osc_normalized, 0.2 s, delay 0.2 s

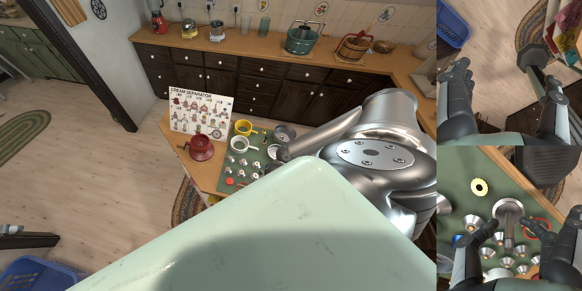R 200 -344 69, 0 1 -100, 0 100 1, 36, tips 0 -28 145, 23 101 131, 0 26 147, -23 101 131. L 348 438 469, 0 0 -100, 0 -100 0, 126, tips 0 76 145, 23 -74 147, 0 -74 147, -23 -74 147. Base. Head -29 57. Camera 114 -34 844, 47 -26 -84, -48 -88 0

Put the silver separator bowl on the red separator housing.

[0.000, 0.000, 0.000, 0.000, 0.000, 0.000, 0.55, 0.000, 0.033, 0.003, 0.000, 0.000, 0.000, 0.000, -0.035, 0.001, 0.000, 0.000, 0.000, 0.000, 0.000, 0.000, 0.000, 0.000, 0.000, -1.00, 0.000, 0.000, 0.000, 0.000, 0.000, 0.000, 0.000, 0.000, 0.000, 0.000, 0.000, 0.000, 0.000, 0.000, 0.000, 0.000, 0.000]
